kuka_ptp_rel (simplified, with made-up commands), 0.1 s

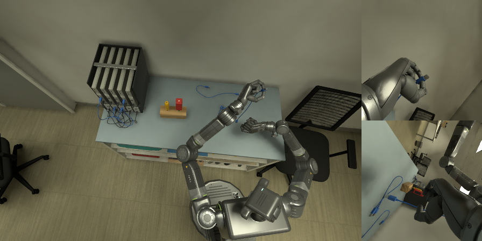R joints 56 47 -33 104 108 -56 -115, 556 -126 187, 78 50 -37, -54 84 0, 18, tips 17 24 106, 17 70 108, 6 43 74, -10 41 66, -21 39 59. L joints 98 11 -48 80 58 -28 93, 583 -123 553, -1 -100 6, -94 -1 -35, 2, tips 17 -34 107, 19 -56 107, 6 -46 62, -10 -43 55, -22 -42 51. Torso joints 195. Base. Camera 175 339 1354, 35 -5 -93, -13 -99 1

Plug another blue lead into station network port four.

R: GRIP(17.8)
L: GRIP(0.0)
